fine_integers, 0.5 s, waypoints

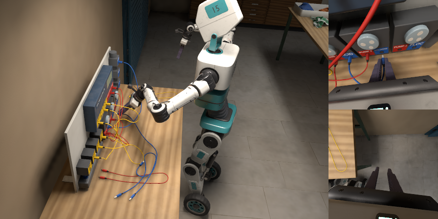R 415 -439 191, 25 2 -97, 10 -100 0, 32. L 562 288 76, 62 17 -76, 28 -96 1, 12. Base. Camera -196 1679 1274, 25 -76 -59, -93 -35 6
41504,-43932,19111,-31008,-1547,-3886,3203,56240,28825,7582,-28380,-4068,-10448,1222,0,0,0

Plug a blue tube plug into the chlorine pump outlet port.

41508,-43934,19113,-31009,-1547,-3886,3203,57776,29480,7506,-28382,-4075,-10439,0,-1,-5,-1
